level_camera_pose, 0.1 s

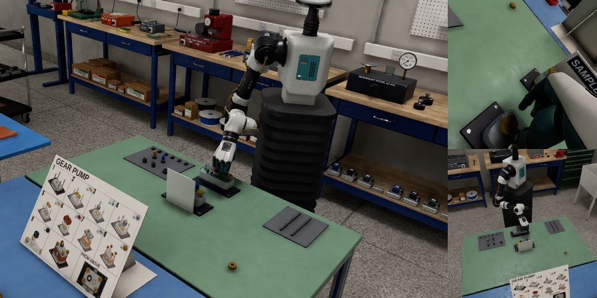R 85 825 1503, 0 100 0, -30 0 -95, 17, tips 9 23 124, 15 68 125, 6 43 74, -10 40 66, -21 39 60. Base. Camera 905, 4 43 90, 100 -9 0
R521706626500600500470500405017t500500500i500500500m500500500r500500500l500500500 B500500500

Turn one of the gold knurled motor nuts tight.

R524706628500600500470500405016t506502500r500500499
